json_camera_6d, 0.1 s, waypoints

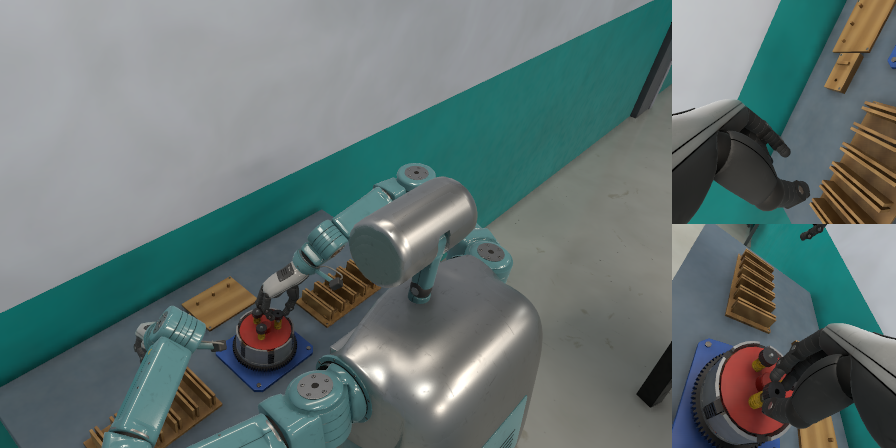R -134 204 1352, -10 76 64, -95 11 -28, 19, tips 15 30 125, 24 64 125, 6 64 126. L -361 277 1119, -31 82 48, 52 57 -64, 21, tips 15 -22 125, 15 -72 126, 6 -43 74. Base. Camera 1142, 9 -78 -62
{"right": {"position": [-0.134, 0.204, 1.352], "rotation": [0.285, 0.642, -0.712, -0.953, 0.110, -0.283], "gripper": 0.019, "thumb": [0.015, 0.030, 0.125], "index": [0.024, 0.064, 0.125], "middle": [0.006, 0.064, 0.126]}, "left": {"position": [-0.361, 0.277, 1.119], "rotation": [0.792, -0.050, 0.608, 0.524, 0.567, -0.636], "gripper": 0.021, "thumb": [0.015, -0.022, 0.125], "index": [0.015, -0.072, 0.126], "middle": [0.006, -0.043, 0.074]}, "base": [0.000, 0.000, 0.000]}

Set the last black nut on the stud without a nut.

{"right": {"position": [-0.134, 0.209, 1.355], "rotation": [0.290, 0.629, -0.721, -0.952, 0.113, -0.284], "gripper": 0.005, "thumb": [0.015, 0.037, 0.123], "index": [0.023, 0.061, 0.125], "middle": [0.006, 0.060, 0.124]}, "left": {"position": [-0.361, 0.277, 1.119], "rotation": [0.792, -0.050, 0.608, 0.524, 0.567, -0.636], "gripper": 0.020, "thumb": [0.015, -0.022, 0.125], "index": [0.015, -0.072, 0.126], "middle": [0.006, -0.044, 0.074]}, "base": [0.000, 0.000, -0.001]}
